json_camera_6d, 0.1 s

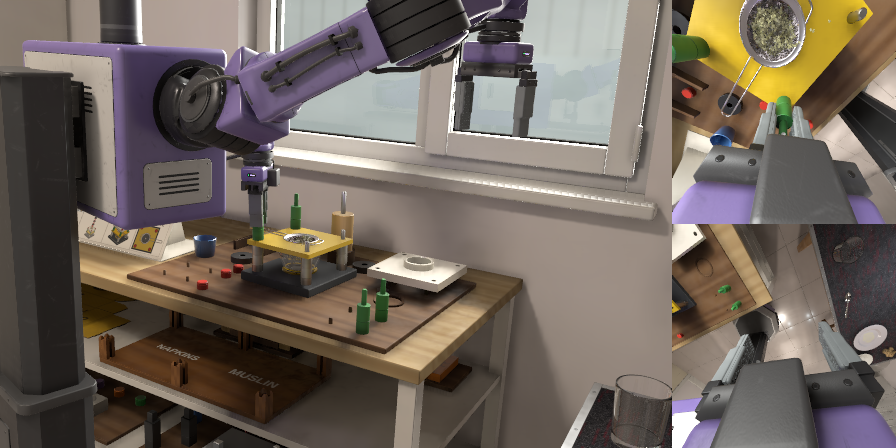R 237 -152 1043, -4 97 24, 69 20 -70, 94. L -171 -10 1502, -1 97 24, -16 24 -96, 23. Base. Camera 515, 4 -97 -24
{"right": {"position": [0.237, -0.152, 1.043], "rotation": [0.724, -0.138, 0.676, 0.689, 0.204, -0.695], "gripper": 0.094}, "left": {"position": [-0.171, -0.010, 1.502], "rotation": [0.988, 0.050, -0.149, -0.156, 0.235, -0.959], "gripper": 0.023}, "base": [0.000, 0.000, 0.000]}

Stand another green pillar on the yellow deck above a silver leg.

{"right": {"position": [0.238, -0.152, 1.043], "rotation": [0.724, -0.138, 0.676, 0.689, 0.204, -0.695], "gripper": 0.094}, "left": {"position": [-0.171, -0.010, 1.502], "rotation": [0.988, 0.050, -0.149, -0.156, 0.235, -0.959], "gripper": 0.040}, "base": [0.000, 0.000, 0.000]}
